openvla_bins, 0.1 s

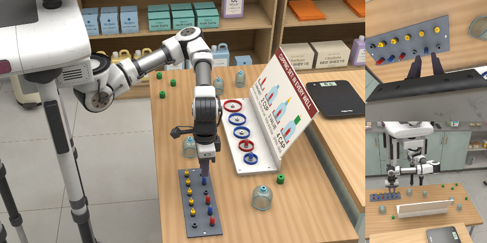R 65 143 1315, 2 79 61, -9 -60 79, 26. Base. Camera 991, -2 -79 -61

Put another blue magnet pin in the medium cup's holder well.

128 132 131 128 128 128 60 128 128 128
